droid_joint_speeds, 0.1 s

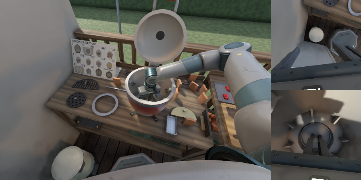R joints 82 36 -112 113 -107 68 -105, 509 -158 68, 0 1 -100, -11 99 1, 17. L joints 28 94 -17 114 101 -100 22, 397 558 349, -5 -4 -100, -2 -100 4, 128. Torso joints 726. Base. Head -9 52. Camera 128 -10 724, 61 -10 -79, -16 -99 0

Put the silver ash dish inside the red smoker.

[0.01, 0.00, 0.00, 0.01, 0.00, 0.00, 0.01, 1.00, 0.62, -0.46, -0.49, 0.19, -0.32, -0.30, 0.08, 0.00, -0.004, 0.000, 0.000, 0.00, 0.00, 0.00]
